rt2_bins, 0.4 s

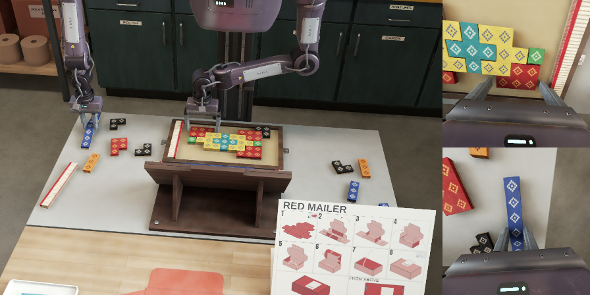R 132 -529 18, 0 0 -100, 5 -100 0, 29. L 110 -106 26, 0 0 -100, 0 -100 0, 102. Base. Camera 1594 49 1204, -76 -4 -65, -8 100 2

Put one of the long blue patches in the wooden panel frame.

0 127 134 188 128 128 131 200 136 162 147 128 127 128 111 128 128 128
